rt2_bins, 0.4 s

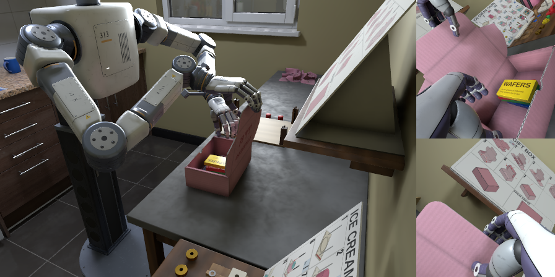R 580 9 262, 54 5 -84, 83 9 55, 42, tips 15 18 124, 21 75 125, 4 76 126, -13 76 122, -27 78 110. L 456 120 106, 28 -24 -93, -71 60 -37, 66, tips 15 -7 125, 20 -87 126, 4 -88 126, -12 -88 122, -27 -90 109. Base. Camera 815 -773 602, -38 80 -47, 91 41 -2

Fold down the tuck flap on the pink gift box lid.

0 125 128 112 131 97 128 143 128 128 128 128 128 128 128 128 128 128 128 128 128 128 128 128 128 123 128 128 128 80 128 128 128 128 128 128 128 128 128 128 128 128 128 128 128 128 128 128
